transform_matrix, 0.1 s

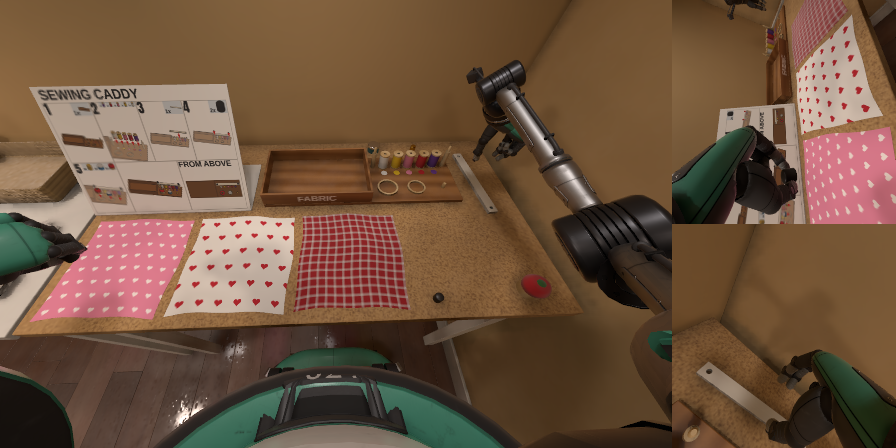R 615 -439 900, 0 0 -100, 13 -99 0, 47, tips 15 16 124, 24 78 125, 6 78 125, -10 40 66, -21 39 59. L 308 433 964, 46 33 -82, -58 81 0, 6, tips 16 -32 124, 15 -62 125, 7 -45 65, -10 -42 58, -22 -41 53. Base. Camera 125 -3 1296, 57 -2 -82, -4 -100 0
right matrix: 0.991 0.134 0.004 0.615 0.133 -0.991 0.003 -0.439 0.004 -0.002 -1.000 0.900; gripper: 0.047; thumb: 0.015 0.016 0.124; index: 0.024 0.078 0.125; middle: 0.006 0.078 0.125; ring: -0.010 0.040 0.066; little: -0.021 0.039 0.059
left matrix: -0.670 -0.584 0.458 0.308 -0.479 0.812 0.333 0.433 -0.566 0.004 -0.824 0.964; gripper: 0.006; thumb: 0.016 -0.032 0.124; index: 0.015 -0.062 0.125; middle: 0.007 -0.045 0.065; ring: -0.010 -0.042 0.058; little: -0.022 -0.041 0.053
base: 0.000 0.000 0.000

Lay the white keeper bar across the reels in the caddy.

right matrix: 0.998 0.064 -0.006 0.613 0.064 -0.998 -0.006 -0.444 -0.006 0.005 -1.000 0.898
left gripper: 0.000; thumb: 0.016 -0.038 0.122; index: 0.016 -0.055 0.124
base: 0.000 0.000 0.001
